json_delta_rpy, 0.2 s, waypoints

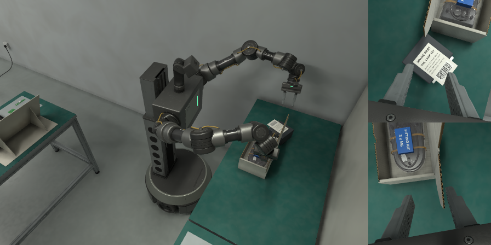R 625 -211 1013, 9 42 -90, 100 -2 9, 46. L 661 251 1011, 6 -43 -90, -100 2 -8, 46. Base. Camera 604 -1110 2097, -30 63 -71, 91 41 -3

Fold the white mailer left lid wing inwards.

{"right": {"position": {"x": -1.2, "y": -0.4, "z": 0.6}, "rotation": {"roll": 0.0, "pitch": -0.1, "yaw": 0.0}}, "left": {"position": {"x": -1.2, "y": -0.6, "z": 0.8}}, "base": {"forward": -13.2, "left": 0.2, "turn_left": -2.3}}
